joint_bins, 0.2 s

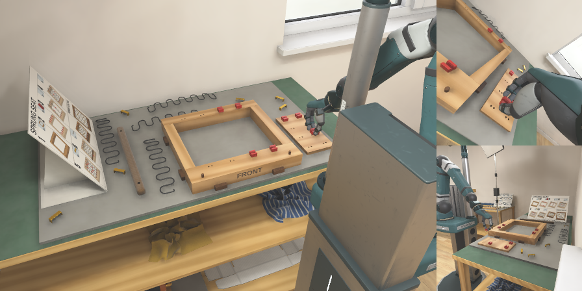R joints -89 6 135 1 0, 49 440 104, 0 0 -100, 2 100 0, 16, tips 15 31 124, 21 62 125, 4 62 125. Torso joints 569. Base. Camera -615 -416 830, 28 74 -61, 93 -36 -1

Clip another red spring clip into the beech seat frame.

127 128 128 128 129 2 128 128 128 128 128 128 128 128 128 128 123 128 128
